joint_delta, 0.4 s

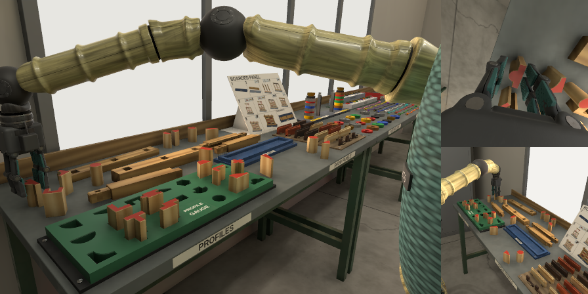R joints 105 -5 43 42 -43 -73 -136, 981 81 52, 0 -1 -100, -19 -98 0, 39. Torso joints 549. Base. Camera 300 518 354, 37 -88 -29, -92 -39 1

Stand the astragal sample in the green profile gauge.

R496499498499500504500500 B500500500
